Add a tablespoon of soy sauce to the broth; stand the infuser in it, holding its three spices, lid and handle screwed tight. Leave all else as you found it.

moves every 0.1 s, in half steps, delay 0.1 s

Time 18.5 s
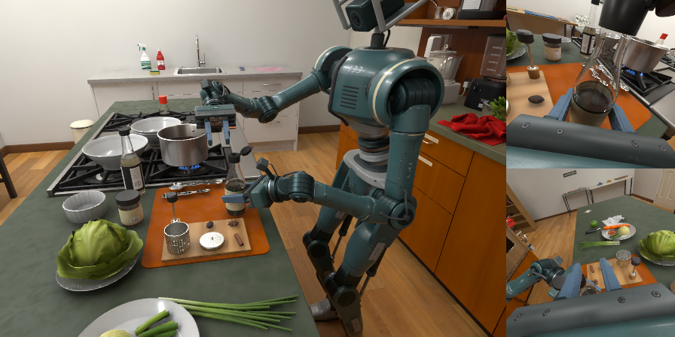C526 R477575441516538409401502484034e511582546 L483614443414530540542499591057e599625435

R501498498498500499500
R501492494494500499500
R502486487488500501500
R504478482484502501500e500500500
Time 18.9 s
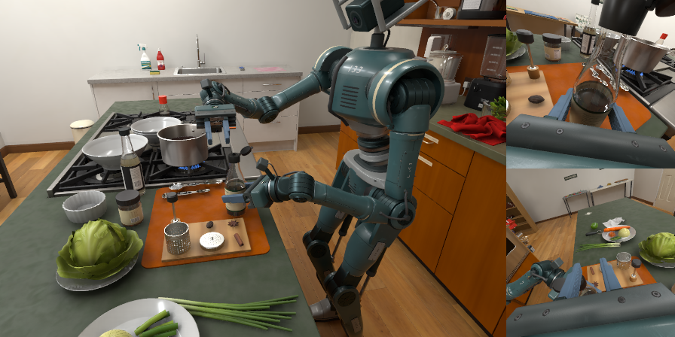C526 R477574440516535408401501484034e512582546 L483614443414530540542499591057e599625435

R506468478479504501500e497496505
R502460477476504499500e498496504
R502456474470506499500e498500499
R498452472468510498500e499500502
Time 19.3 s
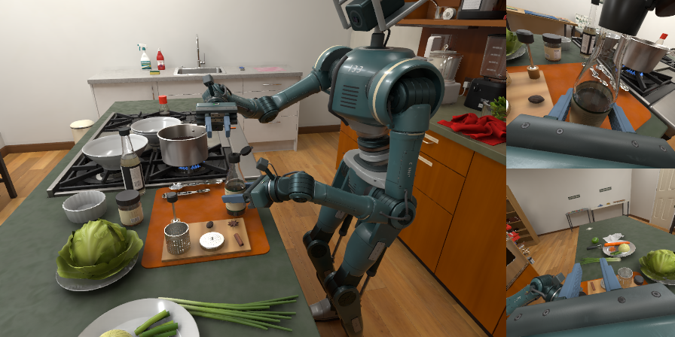C526 R478567435513519403401498487034e512582546 L483614443413530540542499591057e599624435

R493448477467514495500e499500502
R485448481465516494500e499500502
R477454484467522491500e499500502
R466464488469528487500e499498502
